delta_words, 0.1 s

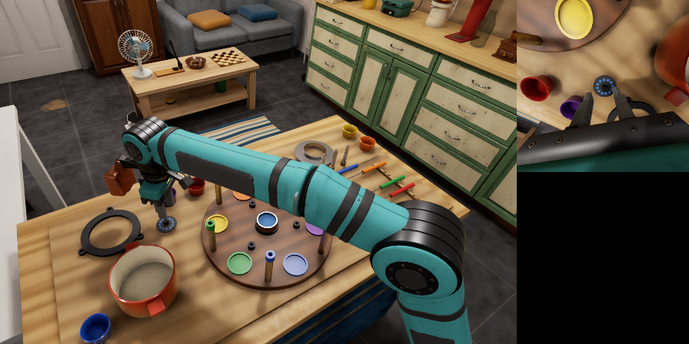R -223 638 539, 0 100 0, -19 0 -98, 36. Camera 726, 2 68 73, 100 -3 0

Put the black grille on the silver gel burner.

R left 10 tipaway 0
